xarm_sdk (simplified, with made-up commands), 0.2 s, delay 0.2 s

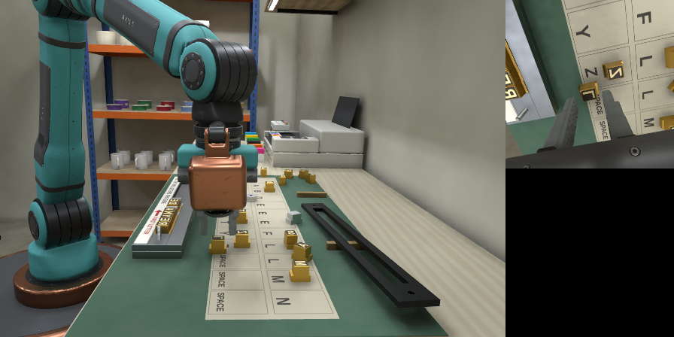R 626 -353 55, 1 0 -100, 96 27 1, 32. Camera 777 -855 263, -19 96 -22, 98 20 3
arm.set_servo_cartesian([626.3, -352.6, 54.6, 179.7, 0.2, 105.8])
arm.set_gripper_position(246)

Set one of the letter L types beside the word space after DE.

arm.set_servo_cartesian([626.6, -352.8, 35.1, 179.7, 0.1, 105.8])
